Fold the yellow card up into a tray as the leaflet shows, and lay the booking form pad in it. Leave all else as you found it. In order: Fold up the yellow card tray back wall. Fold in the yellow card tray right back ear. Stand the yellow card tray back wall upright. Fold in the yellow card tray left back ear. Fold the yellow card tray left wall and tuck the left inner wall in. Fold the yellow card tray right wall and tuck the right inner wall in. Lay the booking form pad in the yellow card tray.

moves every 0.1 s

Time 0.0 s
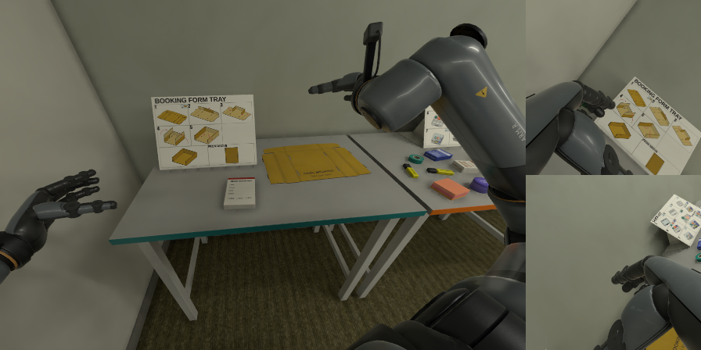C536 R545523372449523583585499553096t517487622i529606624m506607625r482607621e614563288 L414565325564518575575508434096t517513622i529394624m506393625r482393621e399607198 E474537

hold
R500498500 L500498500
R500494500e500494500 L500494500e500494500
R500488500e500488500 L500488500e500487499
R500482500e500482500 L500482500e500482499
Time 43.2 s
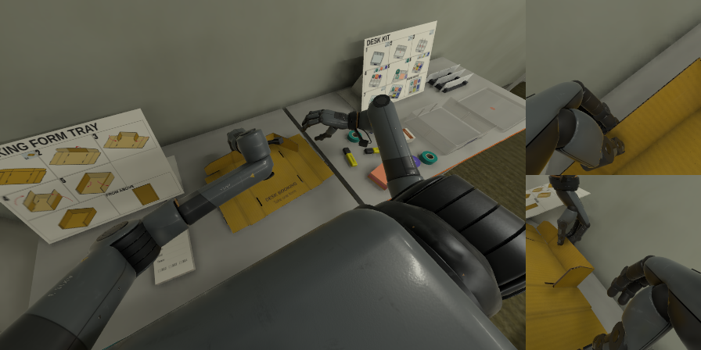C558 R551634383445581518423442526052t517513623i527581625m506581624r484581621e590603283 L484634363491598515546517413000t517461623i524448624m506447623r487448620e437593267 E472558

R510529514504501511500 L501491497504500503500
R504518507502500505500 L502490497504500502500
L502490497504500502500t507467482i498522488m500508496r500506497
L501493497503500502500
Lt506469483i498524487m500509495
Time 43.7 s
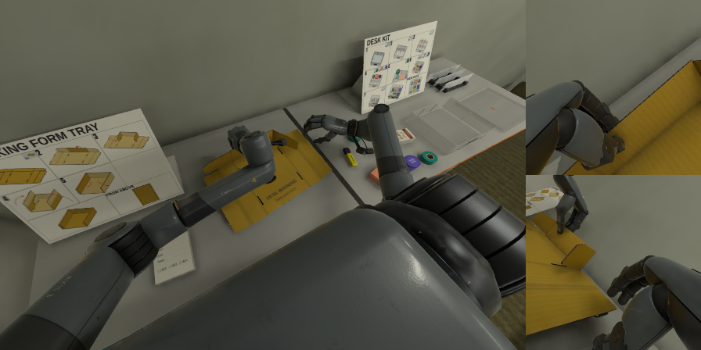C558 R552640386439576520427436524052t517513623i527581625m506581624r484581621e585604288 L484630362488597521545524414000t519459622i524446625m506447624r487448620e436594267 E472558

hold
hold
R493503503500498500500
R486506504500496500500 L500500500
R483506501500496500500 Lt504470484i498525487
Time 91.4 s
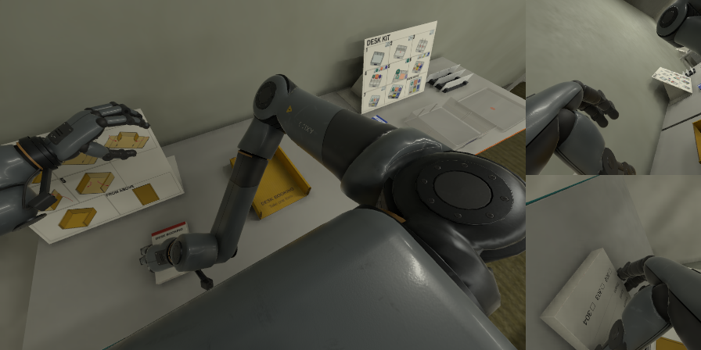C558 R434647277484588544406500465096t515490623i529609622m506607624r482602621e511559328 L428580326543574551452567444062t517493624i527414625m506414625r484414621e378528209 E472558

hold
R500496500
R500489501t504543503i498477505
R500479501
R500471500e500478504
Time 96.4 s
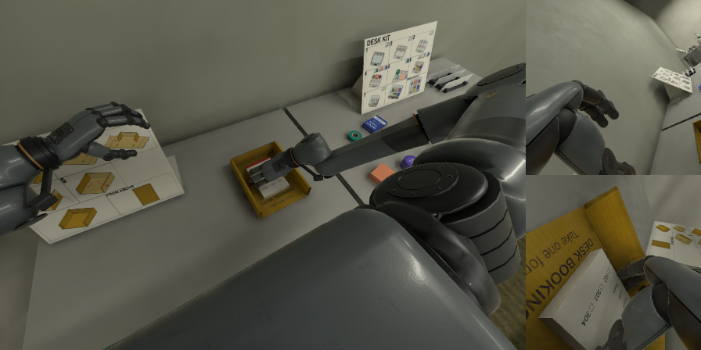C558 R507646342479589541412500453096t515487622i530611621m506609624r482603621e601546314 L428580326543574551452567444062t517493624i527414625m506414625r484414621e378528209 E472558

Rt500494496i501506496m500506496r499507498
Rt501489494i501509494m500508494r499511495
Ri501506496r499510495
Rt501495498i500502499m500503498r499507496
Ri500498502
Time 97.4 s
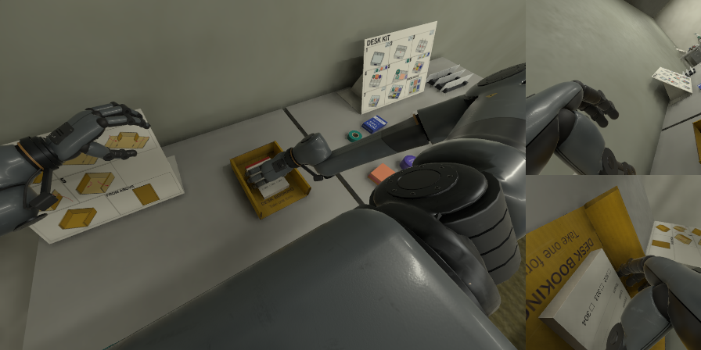C558 R507646342479588541412500453096t517478617i530616618m506617619r481617615e601546313 L428580326543574551452567444062t517493624i527414625m506414625r484414621e378528209 E472558

R500486500
R499479500
R500474500
R500468500
R502463501499501501500
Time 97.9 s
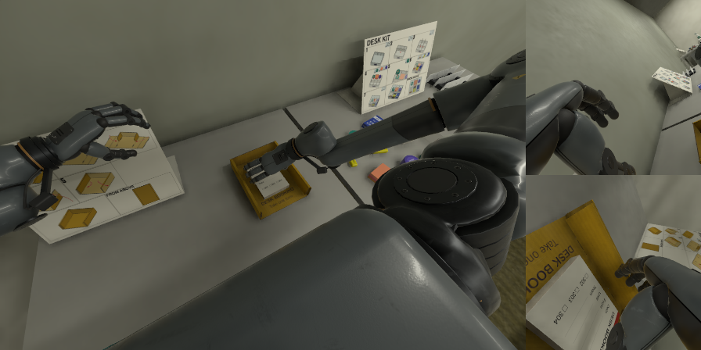C558 R507634342479588542412501453096t517478617i530616618m506617619r481617615e601535312 L428580326543574551452567444062t517493624i527414625m506414625r484414621e378528209 E472558

R514463504496503504500
R529468509493506507500
R543477513489510510500
R552485516487512512500
R555489518486513513500
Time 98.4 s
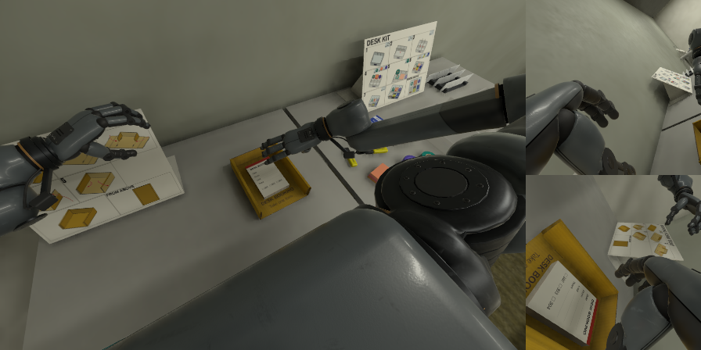C557 R524618347471590532407481467096t517478617i530616618m506617619r481617615e609524295 L428580326543574551452567444062t517493624i527414625m506414625r484414621e378528209 E472558

R555490519486513513500e508496478
R555490519486513513500e506499484 L499500500
R554489518487513513500
R547492514489511511500
R535494511491508508500
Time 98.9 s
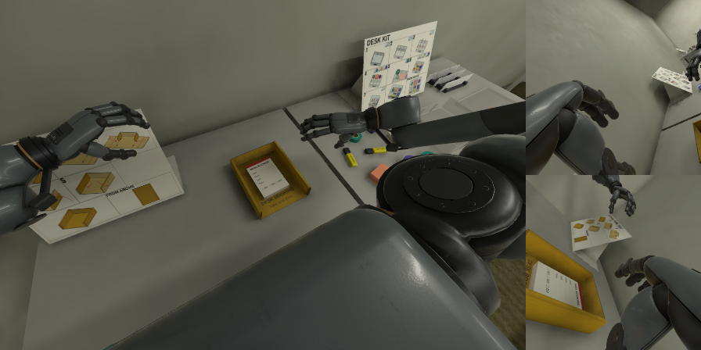C558 R551612355454587518411454496096t517478617i530616618m506617619r481617615e611523288 L428580326543574551452567444062t517493624i527414625m506414625r484414621e378528209 E472558

R519498507495505504500
hold
R500500500
hold
hold
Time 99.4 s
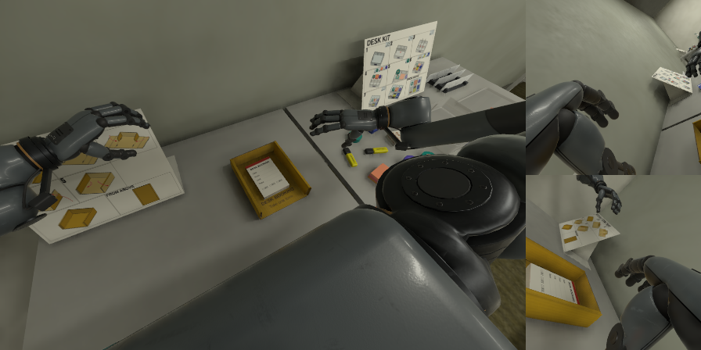C558 R556611356452586517413451502096t517478617i530616618m506617619r481617615e611523288 L428580326543574551452567444062t517493624i527414625m506414625r484414621e378528209 E472558

hold
hold
hold
hold
hold
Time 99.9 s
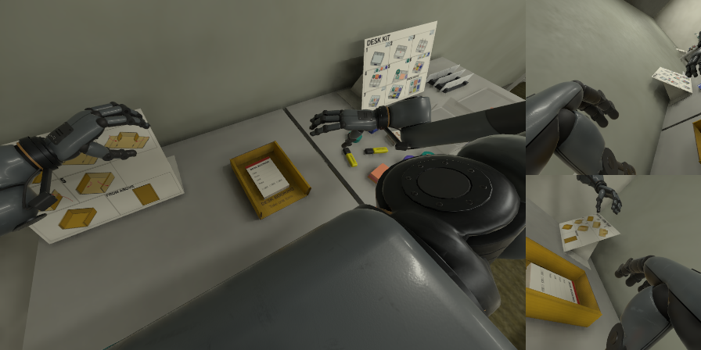C558 R556611356452586517413451502096t517478617i530616618m506617619r481617615e611523288 L428580326543574551452567444062t517493624i527414625m506414625r484414621e378528209 E472558

hold
hold
hold
hold
hold
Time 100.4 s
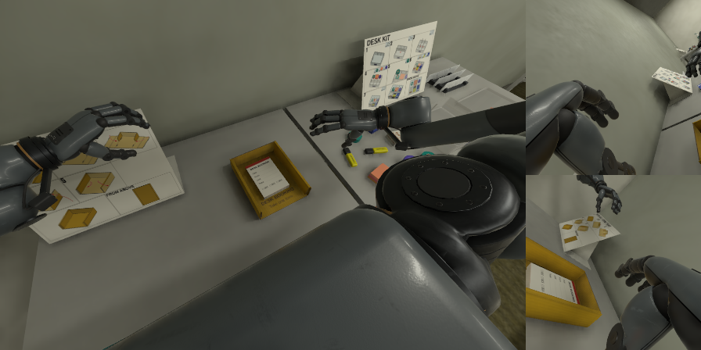C558 R556611356452586517413451502096t517478617i530616618m506617619r481617615e611523288 L428580326543574551452567444062t517493624i527414625m506414625r484414621e378528209 E472558

done
